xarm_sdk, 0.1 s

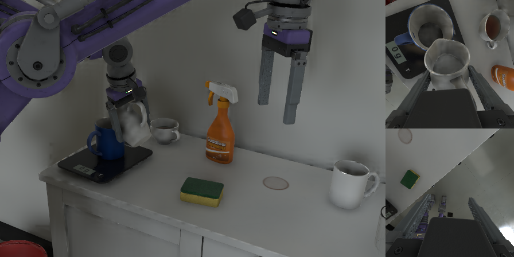R 559 -151 318, 0 0 -100, 0 -100 0, 80. L 392 245 120, 21 20 -96, 90 34 27, 75. Camera 185 -756 577, 32 86 -40, 94 -33 5
right.set_servo_cartesian([559.0, -151.1, 318.3, 180.0, 0.0, 0.0])
right.set_gripper_position(850)
left.set_servo_cartesian([392.1, 244.6, 120.0, 164.4, -6.4, 112.4])
left.set_gripper_position(793)

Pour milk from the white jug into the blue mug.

right.set_servo_cartesian([558.8, -151.2, 318.4, 180.0, 0.0, 0.0])
left.set_servo_cartesian([390.9, 244.6, 125.0, 163.6, -3.0, 112.5])
left.set_gripper_position(687)
